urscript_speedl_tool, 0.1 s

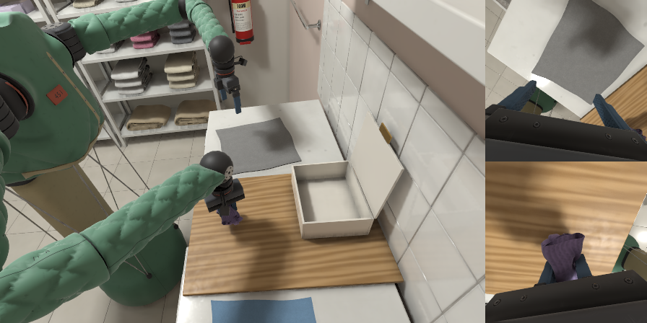R -125 702 502, 0 100 0, -92 0 -39, 27. L -111 565 918, 0 100 0, 48 0 -88, 110. Camera 750, -8 69 72, 99 12 0

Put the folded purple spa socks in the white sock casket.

speedl(in_tool([0.010, -0.074, -0.145, 0.00, 0.00, 0.00]), a=5) # right
rq_move(195) # right
speedl(in_tool([-0.003, -0.003, -0.002, 0.00, 0.00, 0.00]), a=5) # left
rq_move(0) # left
